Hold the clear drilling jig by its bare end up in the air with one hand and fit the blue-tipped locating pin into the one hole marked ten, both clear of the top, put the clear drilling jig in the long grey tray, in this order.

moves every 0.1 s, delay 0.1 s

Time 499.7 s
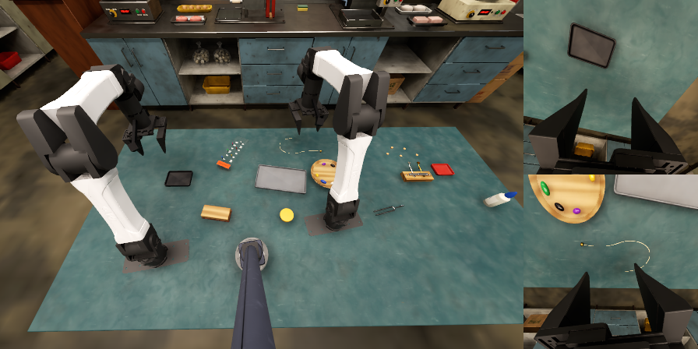C558 R545629383500600497402499482075 L400628355501600498402501481075

hold
R497501502500497500500
R492503505501491499500
R484505508501482499500
R473508508500473499500
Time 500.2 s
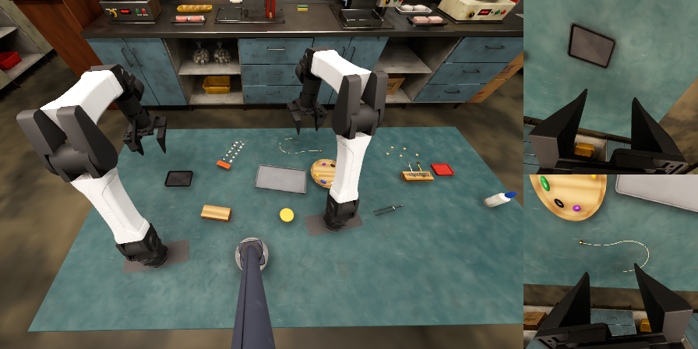C558 R542630384501600498405500470075 L400628355501600498402501481075

R467510508500467499500
R465511507500464499500
R466511506500462499500
R466510504499461498500
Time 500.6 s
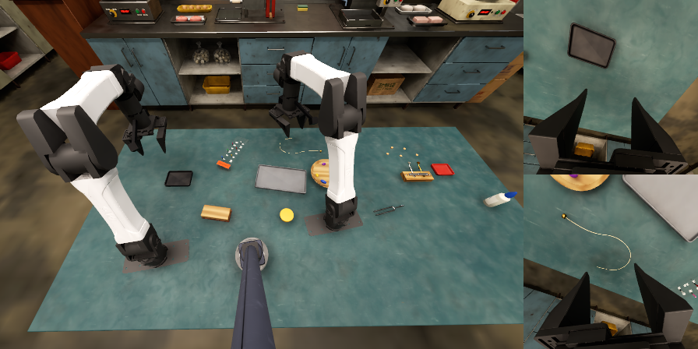C558 R531633386502600498424500435075 L400628355501600498402501481075

R465510504499461498500
R464511506499461498500
R462511507500461499500
R461510507500461499500
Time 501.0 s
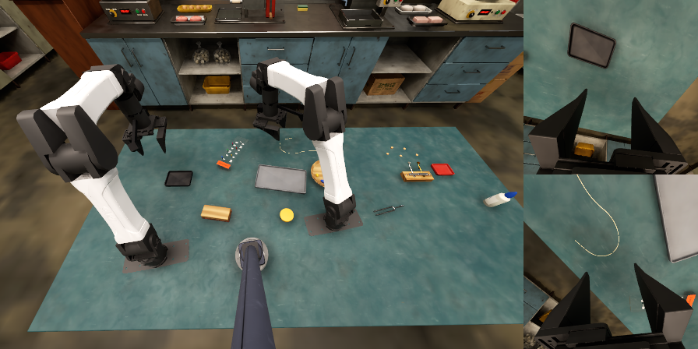C558 R517636388504600499468500405075 L400628355501600498402501481075

R461510507500461498500
R461511508500460498500
R463512508499461498500
R465512508499462498500
